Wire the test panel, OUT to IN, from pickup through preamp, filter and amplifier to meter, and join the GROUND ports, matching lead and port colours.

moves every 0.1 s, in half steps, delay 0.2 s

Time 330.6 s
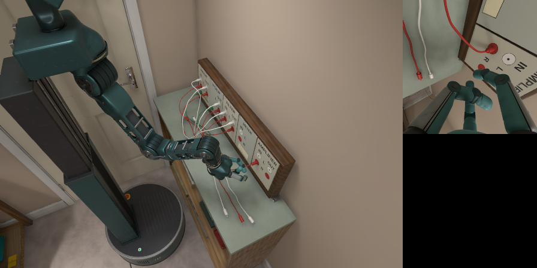C550 R538713372579562500562422501024t500529606i514508653m486508652e450692396

R464552464501560502500
R465552465500560500500
R467554465500562500500
R468554462500560500500
R471556465500554500500
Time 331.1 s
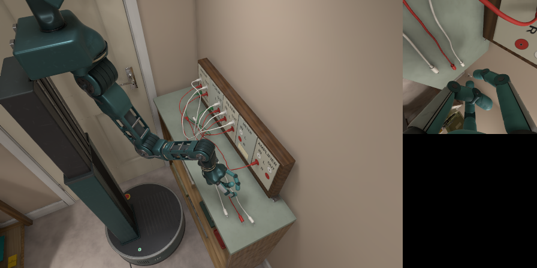C550 R529725360566564461555423467024t500529606i514508653m486508652e443695400

R473558470500546500500
R483554481500532500500
R491544491500516500500
R497526497
hold
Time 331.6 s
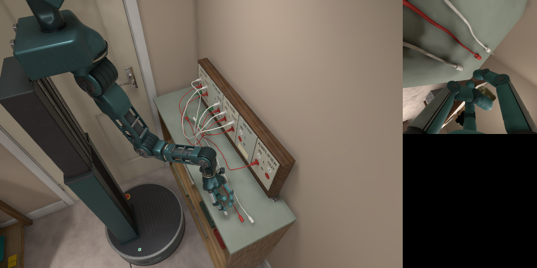C550 R522741351542564436535423447024t500530606i514508653m486508652e442696401

R500502500
hold
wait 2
R500512500500494500500
R497524499499486498500
R497534497497486499500
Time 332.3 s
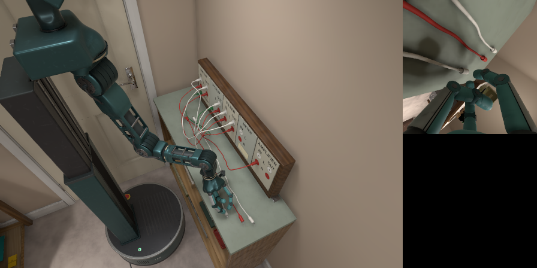C550 R522743351542564436535423447024t500530606i514508653m486508652e441696401

R497534499497490499500
R500528500
R500520500
R498518501i499500500
hold
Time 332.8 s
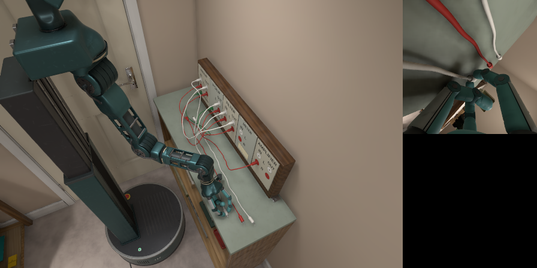C550 R521749350548562438539422451025t500530606i514508652m486508653e439697401

Rm502499500
Ri499499500
Ri491495499m510494499
Ri480489487m519489489
hold
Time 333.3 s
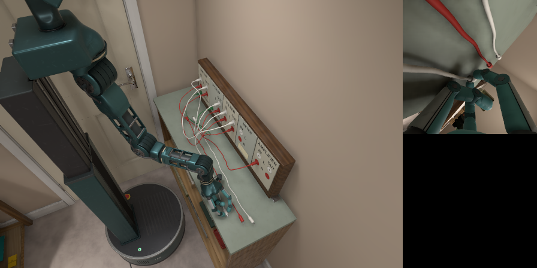C550 R521749350549561438538421452025t500529606i514508652m486508652e439697401

Ri482490488
Ri485491490m517490489
Ri484491489
hold
hold
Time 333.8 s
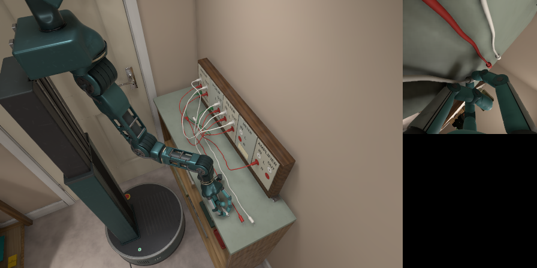C550 R522749350549561438538421452021t500529606i511506651m487507652e439697401

Rt500500499i484491490
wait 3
R496512502t500500501
R496508502
R496502502
R496496502
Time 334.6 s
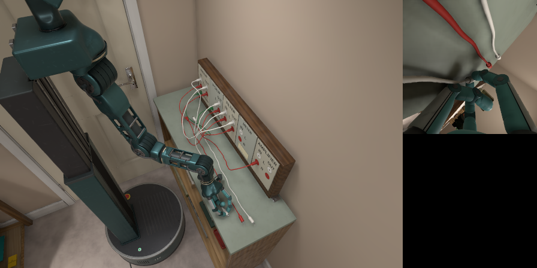C550 R522749350549561438538421452021t500530606i511506650m487507652e439697401

R496488502
R498480501
R500482500
hold
hold
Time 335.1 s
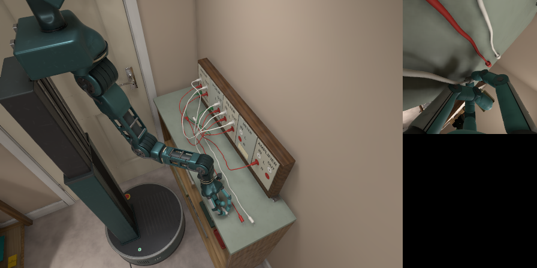C550 R521747350548563439539422451021t500529607i511506650m487507652e439697401

hold
R500480504500496500500
R500460511498492501500
R507442521497480503500
R515436528494466507500
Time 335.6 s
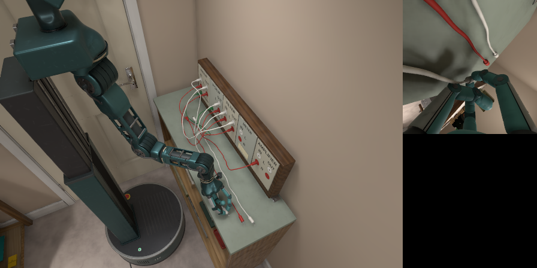C550 R521745351548563439540422451021t500530606i511506650m487507652e439697401

R526434532491454509500
R531438534489448509500
R533440534488446508500
R535442535487446506500
R535442535485446507500
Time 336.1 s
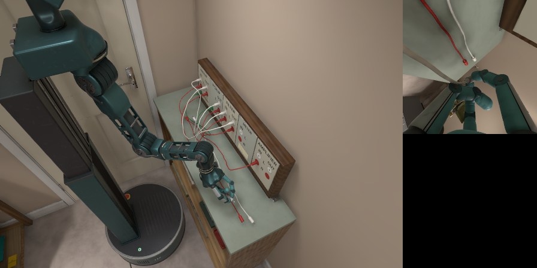C550 R526729358562563453556423471021t500529607i511506650m487507652e440696402

R534444537485446505500
R531448541486444504500
R531454545486444502500
R530458552485444500500
R528466558485446500500
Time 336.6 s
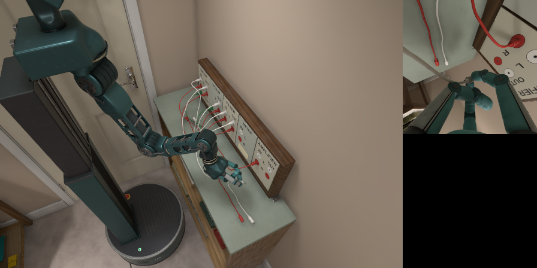C550 R536713370576562483564425515021t500530606i511506650m487507652e448694400

R531472559487452499500
R535480554490460498500
R539492544495472498500
R535502528497486499500
R522504514
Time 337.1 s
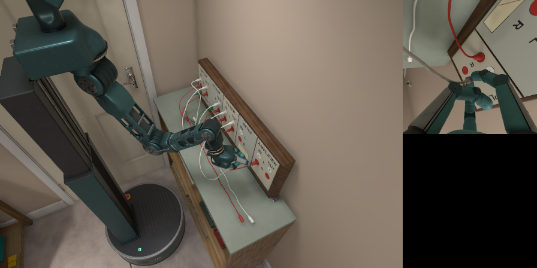C550 R544706384579561509550428548021t500529606i510506650m487507652e453691402

hold
R500500500500500500500
hold
hold
hold
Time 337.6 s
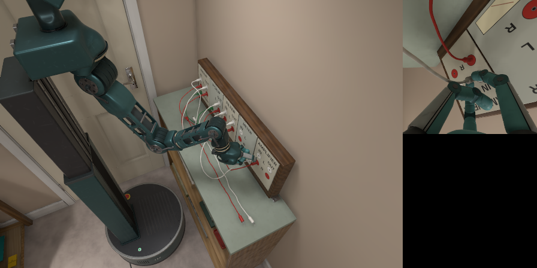C550 R548707387578561511549429550021t500530606i510506650m487507652e455690402

R503498503501492497500
R507498506504484494500
R507498506502488495500
R509500505
R510500507
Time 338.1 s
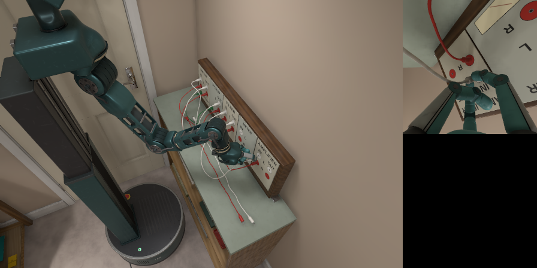C550 R549706388579559517543427552021t500529606i510506650m487507652e455690401

R509500505
R508500503
R506500504
R503500503
hold
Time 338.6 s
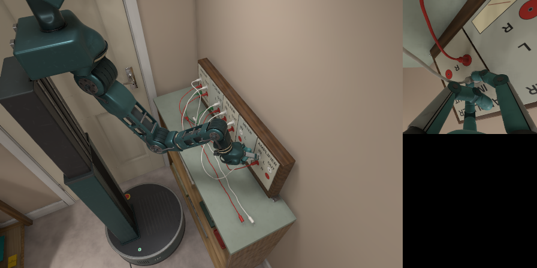C550 R551706389579559517543427553021t500530606i510506650m487507652e456690401

hold
hold
R505500502
R506500504
R509500505
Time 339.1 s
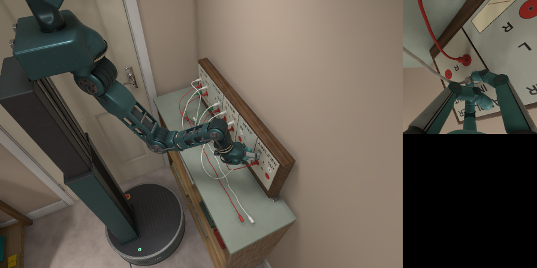C550 R551706389579559517543427553021t500529606i510506650m487507652e456690401

R511500506
R509500505500498500500
hold
hold
hold
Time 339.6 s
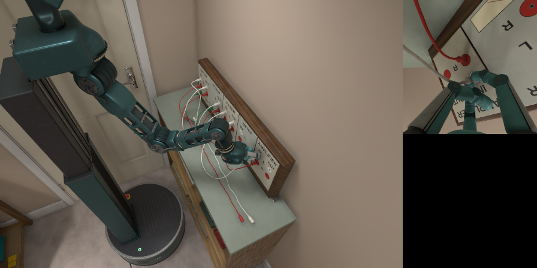C550 R552706389579559518543427553021t500530606i510506650m487507652e457689401

hold
hold
R509500505
R511500506
hold
hold
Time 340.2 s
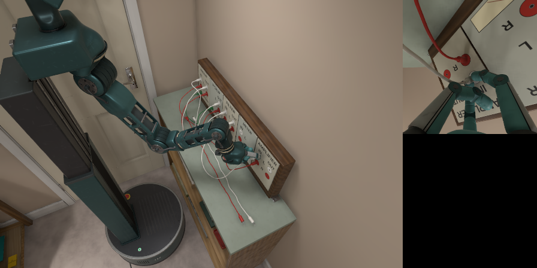C550 R553706389579559518543427553020t500529606i510506649m487507652e458689401

R507500506
R503500503
hold
R503502503
hold
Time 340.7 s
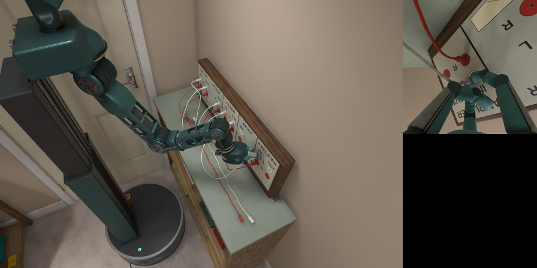C550 R553706389579559518543427553020t500530606i510506649m487507652e457689401

hold
Rt500500498i502501498m498501499
Ri509505499m493504500
Ri509505499m491505500
Rt500500501i510506498m492505500
Ri504502502m499501501
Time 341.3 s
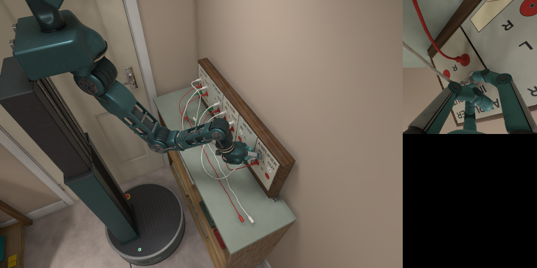C550 R553706390579559518542427553027t500529605i514508648m483510651e457689401

Rt500500502i500500503m502499502
Rt500500501i497499503m507496502
Rm509495501
R501500502m506496500
Rm500500499
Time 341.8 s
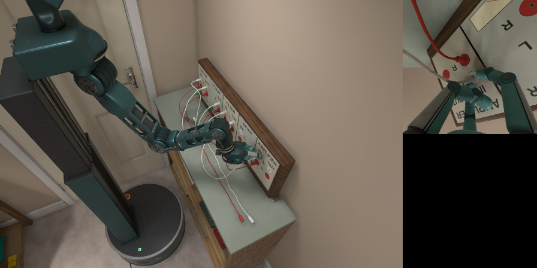C550 R553706390579559518542427553030t500530607i519511650m484509653e457689401

Rm496502498
Rm491505498
Ri500500501m495503499
Rm499501500
R494502496500502500500i499500501m502499501
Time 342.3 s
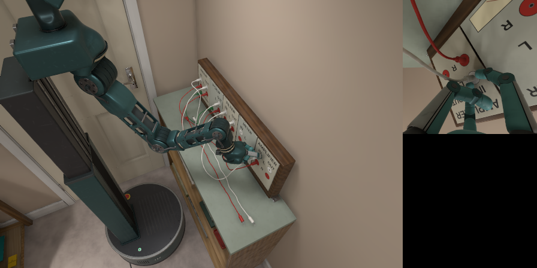C550 R553706390579559518542427553031t500529607i518510651m482511651e457689402

R482502489498506501500m503498502
R471504485499510503500m502499501
R470504483499512503500
R477504488499508503500i500500501
R489500494
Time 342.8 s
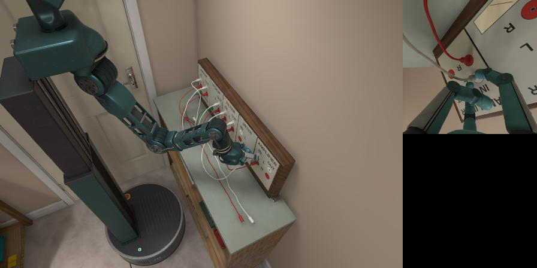C550 R548707387579560513547428551029t500530607i517510652m483510653e454691402

hold
hold
hold
R500500500i487493497m513493497
hold
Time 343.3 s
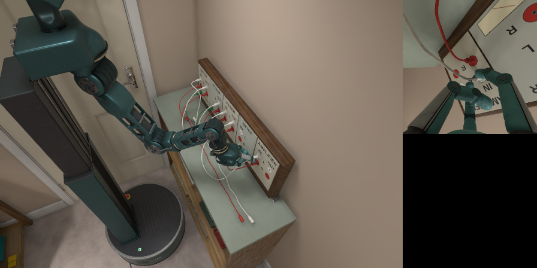C550 R547707386579560512548428551029t500530607i517510653m483510653e453691402

Ri489494497
Ri491495497m507496497
Ri486492495m511494495
Ri485492494m515491492
Ri483490491m517490490
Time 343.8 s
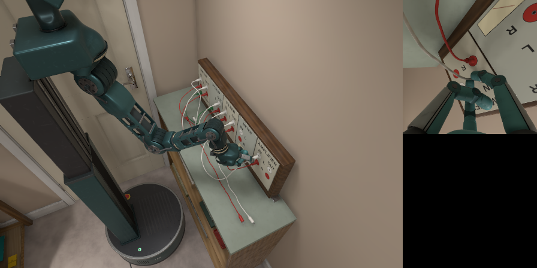C550 R547707386579560512548428551016t500529607i509505653m491505652e453691402

Ri480489487m519489487
Rt500500499m520489486
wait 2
R508500503
R513496505
R518496510
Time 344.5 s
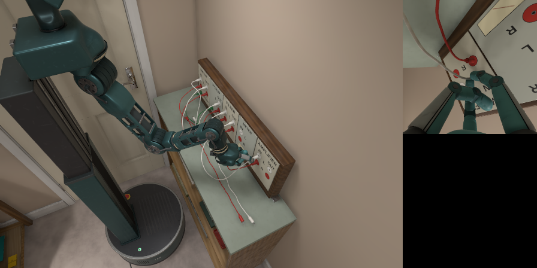C550 R547707386579560512548428551015t500529606i508505653m492505653e454691402

R525496511
R528496514
R533496516t500500501i493496494m507496495
Rm511494492
R525502511t500500499i490494492m513492490
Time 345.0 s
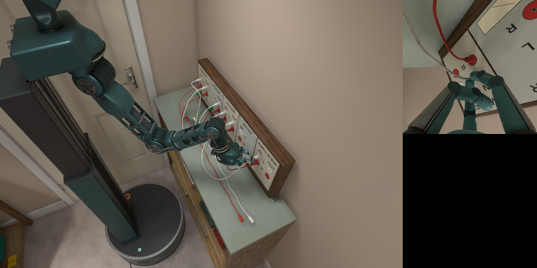C550 R548706387578561511549429550015t500529606i508505653m492505652e455690402

R517500508i486492490m517490488
R510500502i483490489m517490489
R504502500i484491491m516491491
R500502500
hold
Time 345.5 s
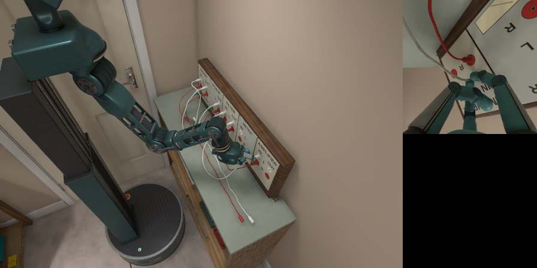C550 R548706387579561512548428551015t500529605i508505651m492505651e455690402

R503500501500500500500
Rt500500501i492496497m508496497
Ri489493496m511493496
Rt500500501i499499498m501499498
Rt500500499i504503498m495503498
Ri510506499m490506499
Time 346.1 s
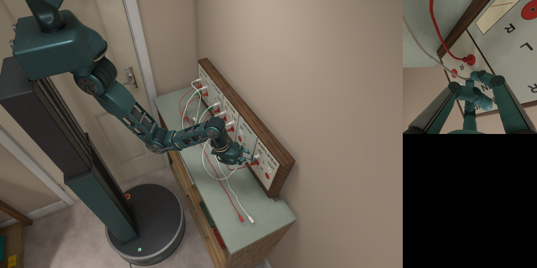C550 R548706387579561511548428550016t500529606i508505653m492505653e455691402

Ri510506499m490506499
Ri511506500m495503500
Rt500500501i501501501m501499501
Ri496498502m504498502
Rt500500501
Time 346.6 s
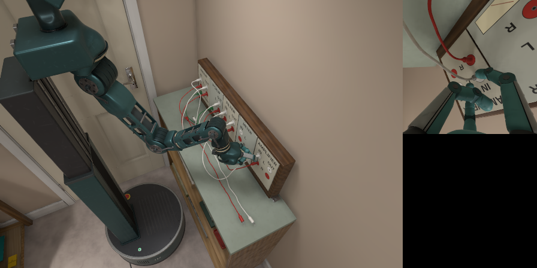C550 R549706387579560511548428551032t500529605i520511650m482510651e455690402

Rt500500501i496497501
hold
hold
R500500500
R497498499
R488484499
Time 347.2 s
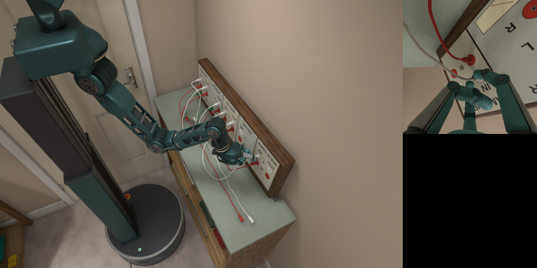C550 R549706387579560511548428551025t500530607i514508653m486508652e455690402

R473470494500502500500
R452464476500510496500
R432468452502520490500
R419484427505532487500
R417498408506542489500
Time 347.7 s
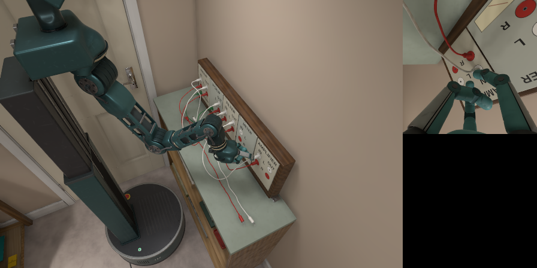C550 R543702385580560509548428549024t500529607i514508653m486508652e453691402

R430512404510550493500
R452518412513554494500
R482526425514556498500
R505532438516556502500
R518538448519558503500
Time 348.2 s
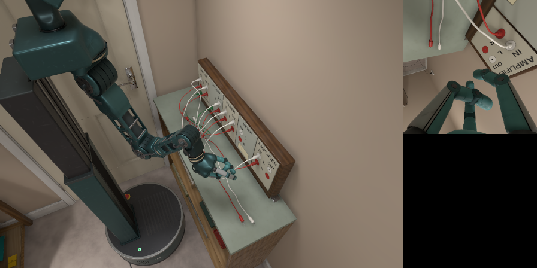C550 R525701363583553482556421524024t500530607i514508653m486508652e440696399

R522544457519558503500
R522552466520558504500
R520558476520558504500
R517562479515558500500
R516566482511558495500
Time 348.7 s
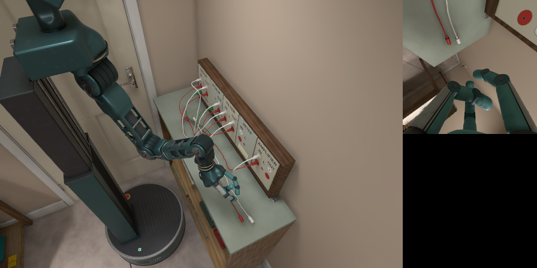C550 R528712349565560453559421481025t500530607i514508653m486508652e447693397

R516568482509558491500
R517570484508556490500
R524572489507550490500
R529572496505540491500
R527560501502526495500
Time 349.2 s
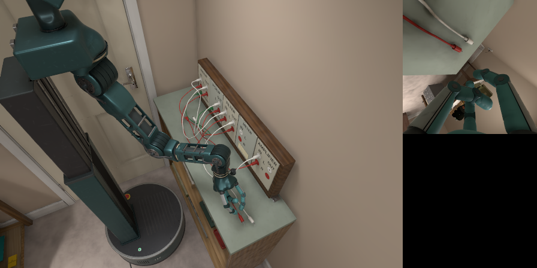C550 R532729343538564433536423447024t500530607i514508653m486508652e456689396

R523544507
R512522508502502499500
hold
hold
hold
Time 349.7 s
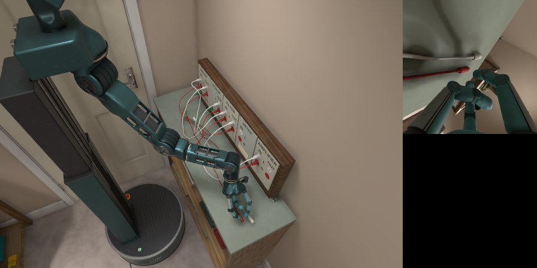C550 R538743343525564427522423440024t500529607i514508653m486508652e464683395

hold
hold
R502516499500506500500
R502532499501510502500
R504536500503510501500
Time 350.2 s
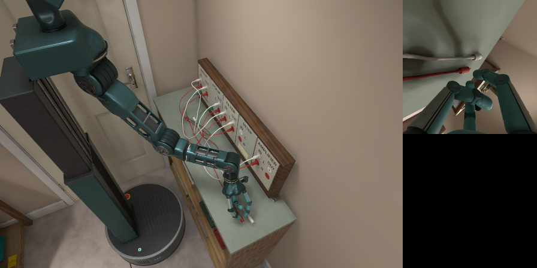C550 R538743344526564428522423440025t500530607i514508653m486508652e464683395

R503532501502506499500
R501526502
R498518501
R496518502m501499500
Rm502499500
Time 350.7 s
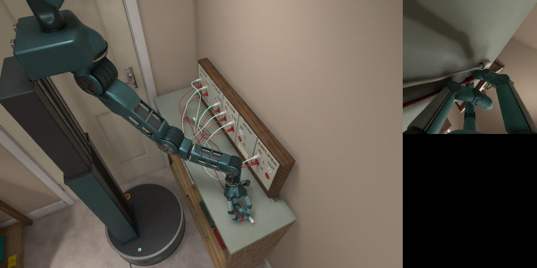C550 R538749343521564426517423438024t500530607i513508652m486508653e469679394

hold
Ri501501501m503498500
Ri491495499m511494499
Ri481489488m519489489
R498520501m519489488
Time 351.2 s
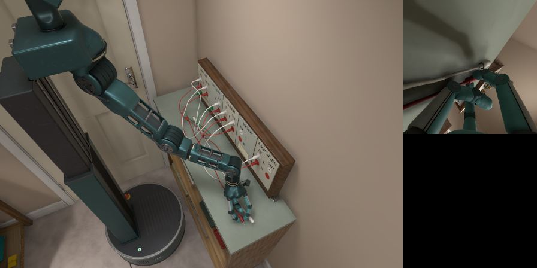C550 R538749343522563426517423439024t500529607i513508652m486508653e469679394

Ri483490488
hold
hold
hold
hold
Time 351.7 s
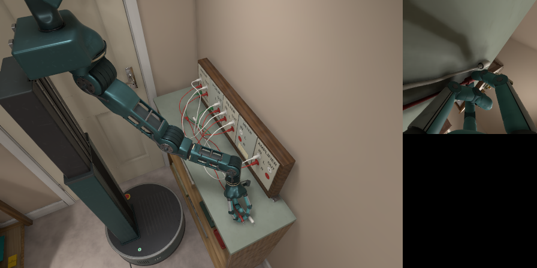C550 R539749343522563426517423439021t500529607i511506651m487507652e470679394

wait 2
R495514502
R495510502
R495504502t500500499
R495500504t500500498
R495490504t500500499
R496480502
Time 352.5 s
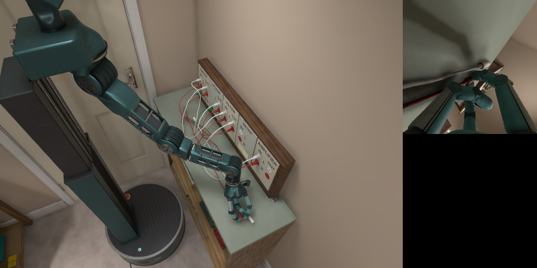C550 R538749343522564426517423438021t500529606i511506651m488507652e469680394

R500482500t500500501
Ri484490489
hold
hold
R499482492495496498500
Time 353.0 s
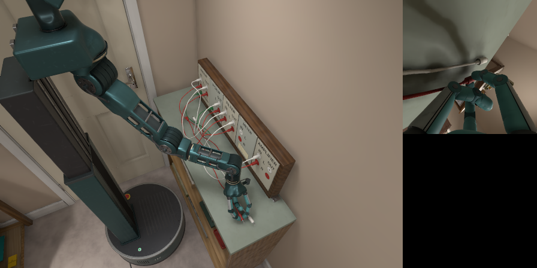C550 R538746344521565427518424438021t500530606i511506651m488507652e468681394

R497460484489492496500
R495434474483486492500
R495414465479482488500
R494400457475482487500
R498392451474480486500
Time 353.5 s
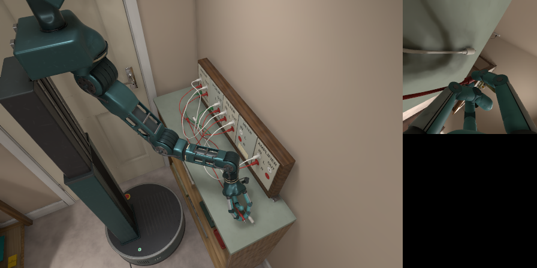C550 R538734339531556423519417447021t500530606i511506651m488507652e461686395

R501386443474480486500
R503384437474482486500
R504384435474482486500
R504382435473482484500
R504380435473484484500
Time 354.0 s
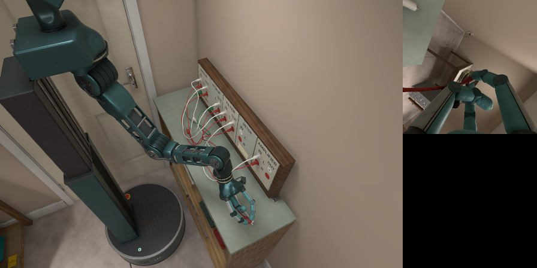C550 R538707326549535420515406468021t500530606i511506651m488507652e455689393

R505378438473484484500
R506376445474486486500
R506376449476486485500
R507372457477488484500
R505370463477492484500
